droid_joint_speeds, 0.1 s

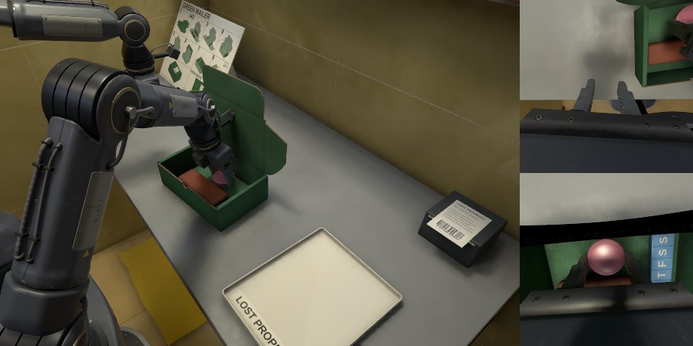R joints -36 48 -15 83 -17 47 36, 552 -6 28, 24 0 -97, -1 -100 0, 56. L joints -16 25 -5 82 -18 78 2, 493 185 155, 0 0 -100, -24 -97 0, 34. Torso joints 414. Base. Camera 131 -570 623, 54 54 -65, 70 -71 -1

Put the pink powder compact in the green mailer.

[0.00, 0.03, 0.00, 0.00, 0.00, -0.03, 0.01, 0.36, 0.04, 0.05, 0.11, -0.15, -0.03, 0.12, -0.49, 0.69, 0.000, 0.000, 0.000, 0.00]
